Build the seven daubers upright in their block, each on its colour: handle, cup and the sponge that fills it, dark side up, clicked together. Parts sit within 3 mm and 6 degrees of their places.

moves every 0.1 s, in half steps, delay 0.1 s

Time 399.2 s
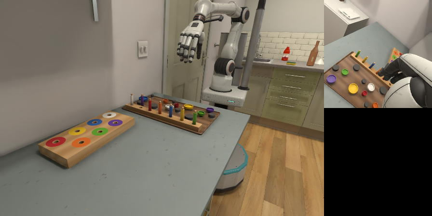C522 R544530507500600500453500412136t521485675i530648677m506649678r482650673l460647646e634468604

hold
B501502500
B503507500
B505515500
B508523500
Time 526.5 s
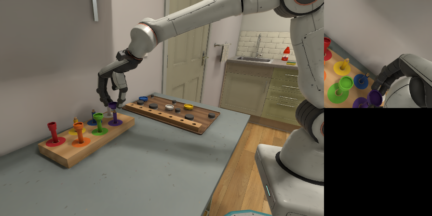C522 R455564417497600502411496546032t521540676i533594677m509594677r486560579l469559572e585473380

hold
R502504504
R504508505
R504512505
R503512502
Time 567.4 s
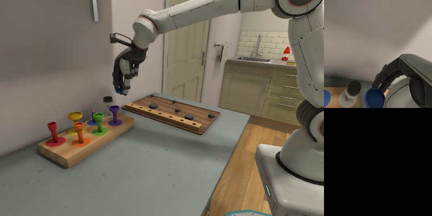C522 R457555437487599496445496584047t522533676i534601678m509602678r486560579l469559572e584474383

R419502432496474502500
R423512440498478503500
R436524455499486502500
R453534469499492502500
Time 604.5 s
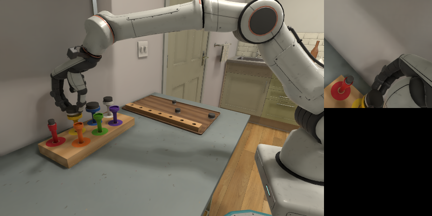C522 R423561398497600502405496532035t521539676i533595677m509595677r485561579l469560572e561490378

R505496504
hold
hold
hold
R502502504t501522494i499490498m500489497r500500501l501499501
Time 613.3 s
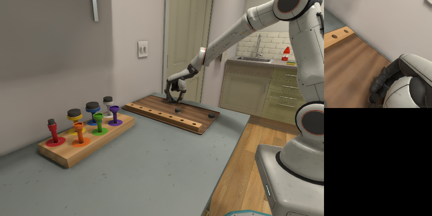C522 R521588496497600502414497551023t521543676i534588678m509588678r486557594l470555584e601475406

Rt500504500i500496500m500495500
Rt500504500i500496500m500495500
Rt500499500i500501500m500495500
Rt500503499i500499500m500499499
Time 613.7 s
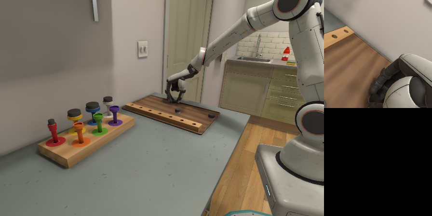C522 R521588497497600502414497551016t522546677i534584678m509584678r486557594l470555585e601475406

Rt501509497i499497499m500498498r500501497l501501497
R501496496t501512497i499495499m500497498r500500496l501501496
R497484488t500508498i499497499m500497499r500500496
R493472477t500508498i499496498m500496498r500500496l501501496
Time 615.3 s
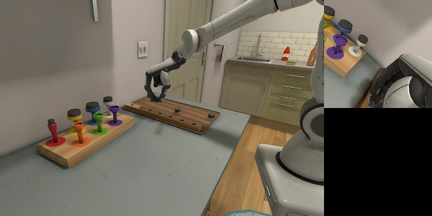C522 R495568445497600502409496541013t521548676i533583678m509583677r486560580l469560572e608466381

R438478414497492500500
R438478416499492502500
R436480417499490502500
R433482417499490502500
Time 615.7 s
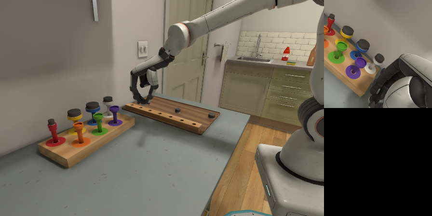C522 R481563426497600502407497535013t521548676i533583678m509583677r485561579l469560572e606466379

R433484420499492502500
R430484420499492502500
R428486423499492502500
R428488426498492503500
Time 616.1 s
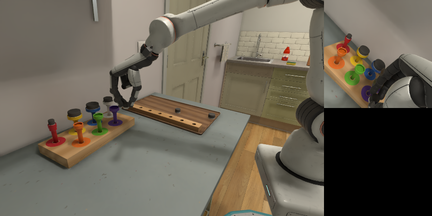C522 R466560409498600502404497529013t521548676i533583678m509583677r485561579l469560572e598468378

R425488427498492503500
R424490428499494502500
R424492431499496502500
R426494435499496502500
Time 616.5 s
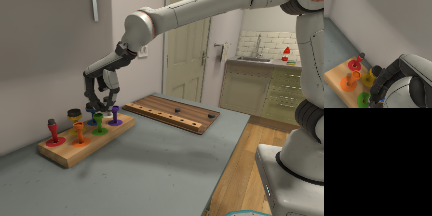C522 R450558393498600501403497525013t521548676i533583678m509583677r485561579l469560572e587472376

R437500448499496502500
R448504459499496504500
R467510474
R484512488
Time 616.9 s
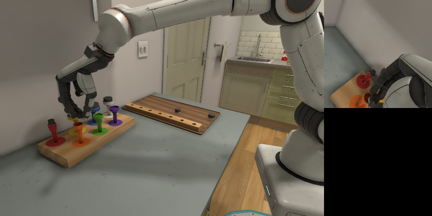C522 R436559381497600501403497522013t521548676i533583678m509583677r485561579l469560572e574479373

R495508496499500502500
hold
hold
hold
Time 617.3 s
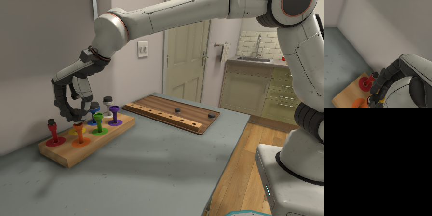C522 R435560380497600501402497522013t521548676i533583678m509583677r485561579l469560572e572480373

hold
hold
R504496505
hold
hold
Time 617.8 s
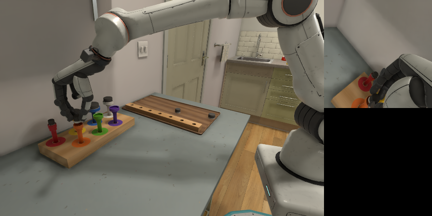C522 R435560381497600501403497522013t521548676i533583678m509583677r485561579l469560572e572480373

hold
R500504503t501516495i499492497m500493497l501499500
R498510506t502526491i498487495m500488495
R498516506t502528490i497486495m499487494
R500518503t503529490i497486495m499486494
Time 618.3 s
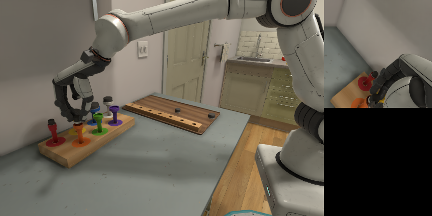C522 R434562381497600501403497522013t521549676i534583678m509583677r485561579l469559572e572480373

R504528501
R504538501
R504548501i497485495
R504562501
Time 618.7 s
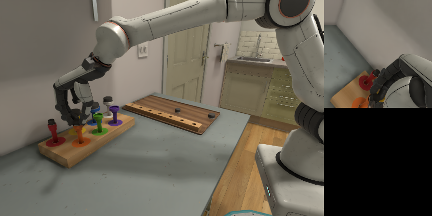C522 R434565381495600501403495522012t521549676i534583678m508583677r485561579l469559572e571481373

R507564501
R507560501
R507542501
R507522501
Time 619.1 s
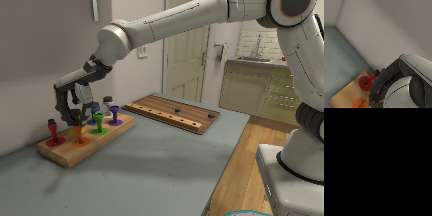C522 R434565381494600501403494522011t521550676i533583678m508583676r485561579l469559572e571481373

R504504501
R504488501
R504486501
hold
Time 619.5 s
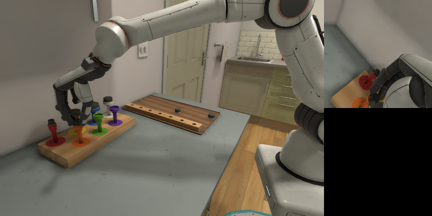C522 R434565381497600501403497522012t521549676i533583678m508583677r485561579l469559572e571481373

hold
hold
R503502500t502522492i498489496m500490495
R503506500t501508498i499496499m500496499
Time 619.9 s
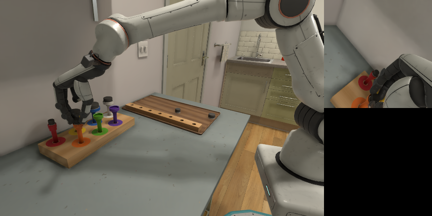C522 R434564381496600501403496522012t521549676i533583678m508583677r485561579l469559572e571481373

Rt500499500i500501500m500501500l500500501
R502500501t500499500i500501500l500500501
Rt500499500i500502500m500502500l501500500
R500498503t500498500i500502500m500502500l501500500
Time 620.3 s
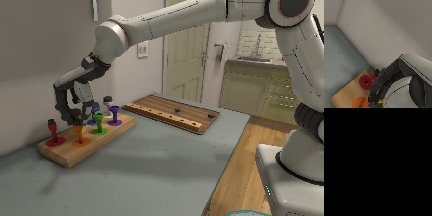C522 R434565381497600501403497522016t521547676i534585678m508584678r485561580l468559573e571481373

R499498502t500495500i500506500m500506500r500499502l501499501
R499498502t500489500i500513500m500514500r500500505l500499502
R499498502t500491500i500510500m500511500r500499506l501496505
R499496504m500506500r501495507l501499506
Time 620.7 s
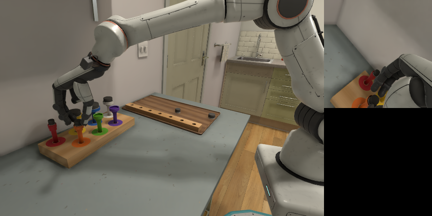C522 R434565381497600501403497522033t521539677i534594678m508594678r485561583l468558574e571481373

R505484509r501496506l501499504
R516470515r500498506l501500502
R540462534r500501505l500500502
R561466555500502500500r500500503l500500502
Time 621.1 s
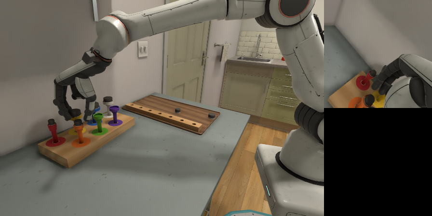C522 R435561384497600501402497522039t521536676i534597678m508597678r486557591l469556579e572480374

R574476571500504500500r500500502l500500502
R580488573500506500500l501500502
R582498574498506499500l501500502
R582504574500506497500l501500502
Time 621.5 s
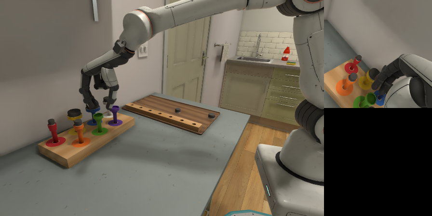C522 R451557399495600501403495525040t521536676i534597678m508597678r486557593l469556582e585473377

R582508577501506498500
R581510576501506498500l500499501
R582512574500506497500l500499501
R580516573500506497500
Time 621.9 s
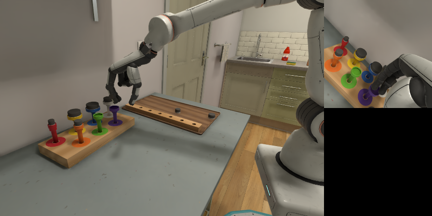C522 R468559415496600501405495529040t521536676i534597678m508597678r486557594l470556584e597468379

R582518574501506498500
R580520573501506498500
R579522571501506498500
R580526573501506498500
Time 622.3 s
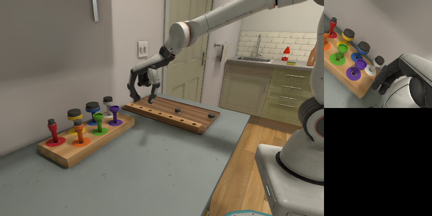C522 R485563431496600501406496534040t521536676i534597678m508597678r486557594l470555584e606466379

R579526571500506497500
R579528571500506497500
R577532570501506498500
R576534569501506498500
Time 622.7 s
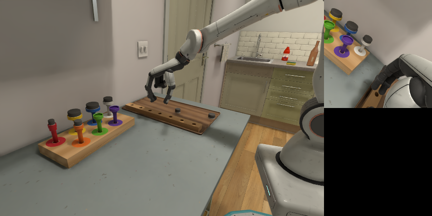C522 R502569447496600500407496538040t521536676i534597678m508597678r486557594l470555584e611465380

R574536568501506498500
R572538567
R563536556501502498500
R550530544501502498500
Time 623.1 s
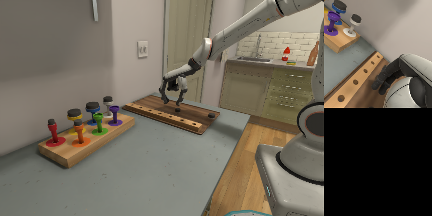C522 R517577461496600501409496541040t521536676i534597678m508597678r486557594l470555584e612466383

R533522529
R521516516501502498500
R509508507
hold
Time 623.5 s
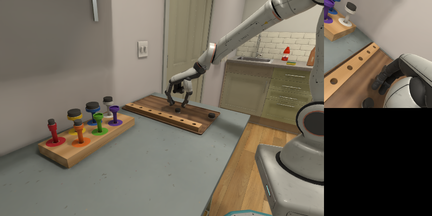C522 R524582467496600501409496542040t521536676i534597678m508597678r486557594l470555584e611466387

hold
hold
hold
R501500498
R500500497
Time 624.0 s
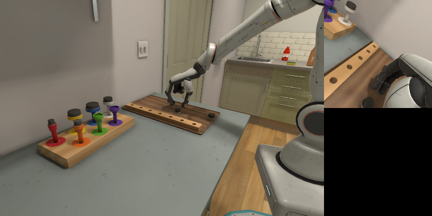C522 R524582467497600501409496542040t521536676i534597678m508597678r486557594l470555584e611466387

hold
R500498497
hold
hold
R504508495t500502500i500498500m500498500
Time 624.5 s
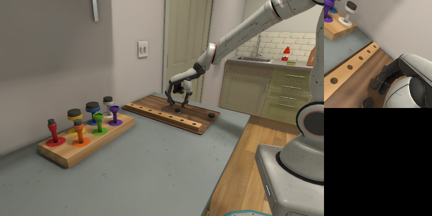C522 R523582467497600501409496542040t521536676i534597678m508597678r486557594l470555584e611466387

R506516495t501504500m500499500
R505522496t500502500m500498500
R502520497t500504499i500497499
R501516498t500499500i500499500
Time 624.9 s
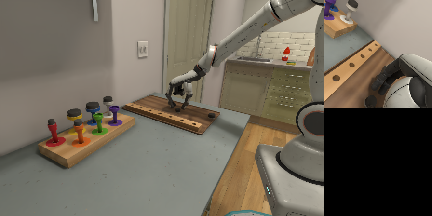C522 R524585466497600501409496542035t521539676i534595678m508596678r486557594l470555584e611467387

R501510498
R501506498i500501500
hold
R500498500
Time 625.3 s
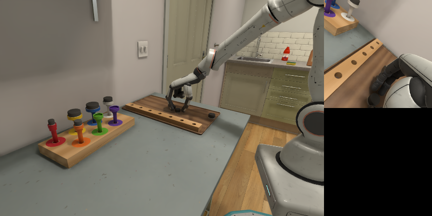C522 R524588466497600501409497542035t521538676i534594678m508595678r486557594l470555584e610467388

hold
Rt500502500i500498500m500498500
R501500498t500508500i500493500m500492500
R501502498t500511500i500489500m501489500
Rt500511500i500489500m501489500
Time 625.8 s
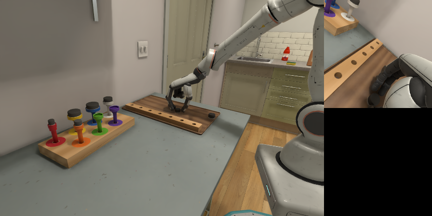C522 R524588466497600501409496542030t521540676i534592678m508592678r486557594l470555584e610467388

Rt500502499i500500499m500500499
Rt501507497i499500499m499498498r500501497l501501497
Rt501513495i499498498m499496496r500500496l501501496
Ri499495498r500500496
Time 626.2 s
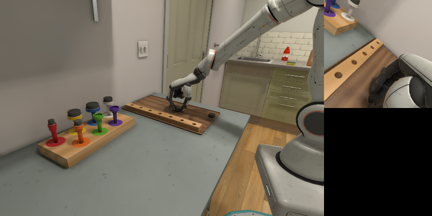C522 R524588466497600501409497542021t521545676i534588678m509588678r486557593l470556584e610467389

Rt501512497i499493498m500493497r500500496l501501496
Rm500493498r500500496
R500496497r500501496l501501497
R496484492r500501496l500501497
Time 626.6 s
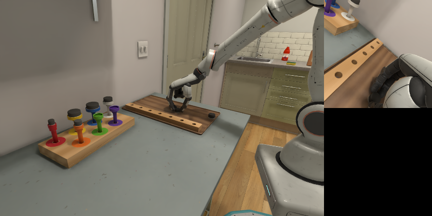C522 R524588466497600501409497542019t522547676i534587677m509587677r486557587l470557578e610467389

R488468480
R469456458r499501496l500501497
R454450436
R443452423501498498500r499501497l500501497
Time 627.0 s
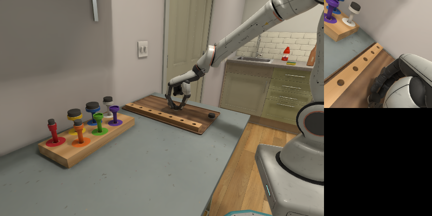C522 R521583462496600501409496542019t522547676i534587677m509587677r486558583l470558575e612466384

R437456421
R430460420499498502500r500502498
R427464421499498502500
R426468422497498500500
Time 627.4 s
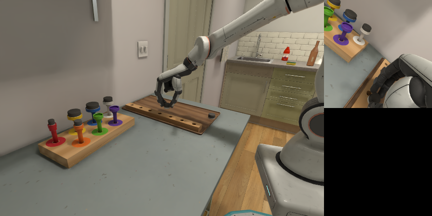C522 R507573445497600502409496541019t522547676i534587677m509587677r486559580l469559573e614465378

R421468423497498500500
R420472427499498502500
R418474429499498502500
R414474431
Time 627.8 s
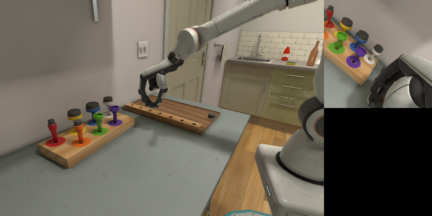C522 R490567428498600502408497539019t522547676i534587677m509587677r486560580l469559572e611465377

R414478435499498502500
R410480437
R410482440499498502500
R409484444
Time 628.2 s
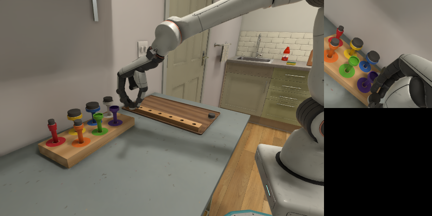C522 R471562414498600502408497539019t522547676i534587677m509587677r486560580l469559572e600467377

R410488450498498503500
R421492459
R435498467500498503500
R456502478
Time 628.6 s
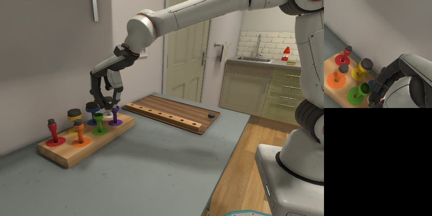C522 R452560402498600501407498537018t522547676i534587677m509587677r486560580l469559572e585473377

R476506489
R492504497
hold
R503498502
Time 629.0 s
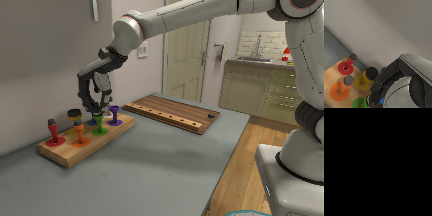C522 R445561398498600502407497537019t522547676i534587677m509587677r486560580l469559572e579476376

hold
R502498501499500502500
hold
R502500504t501520494i498491497m500490496
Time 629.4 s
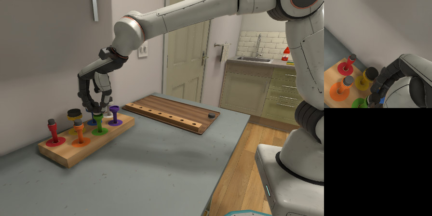C522 R445561399497600501407497537019t522547676i534587677m509587677r486560580l469559572e580476376

R502504507t502527491i498487496m499487495r499501500
R502510507t502527490m499487494
R503516502t502528490i498486496m499485494
R503524500r500501499
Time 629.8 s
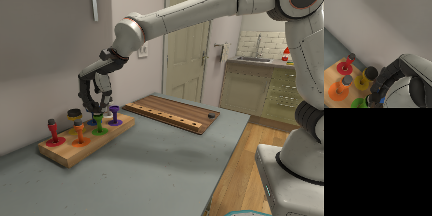C522 R445562400497600501407496537017t522548676i534587677m508587677r485560580l469559572e579476377

R503532500
R502540501
R504556501
R506562499
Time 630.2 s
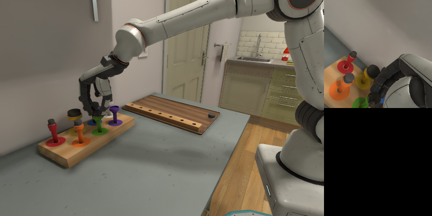C522 R444565400495600501407495537017t521548676i534586678m508586677r486561579l469559572e578476377

hold
R507550501
R507532501
R506512502
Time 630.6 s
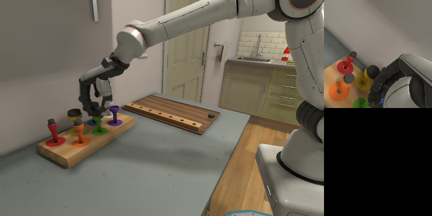C522 R444565400494600502407494537017t521548675i534587678m508586677r486561579l469559572e578476377

R504496501
R503488500
R503488500
hold
